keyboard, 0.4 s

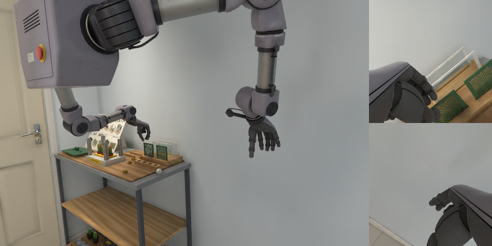R 265 235 838, 0 100 0, 65 0 76, 96, tips 15 -12 123, 26 105 124, 5 106 125, -16 106 122, -40 102 103. L -258 293 1424, 10 99 10, -70 14 -70, 14, tips 15 -33 124, 22 -62 126, 5 -61 125, -11 -40 66, -27 -37 60. Base. Camera 453, -1 14 99, 100 4 0

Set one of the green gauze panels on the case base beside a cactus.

L> d10 f13 w10
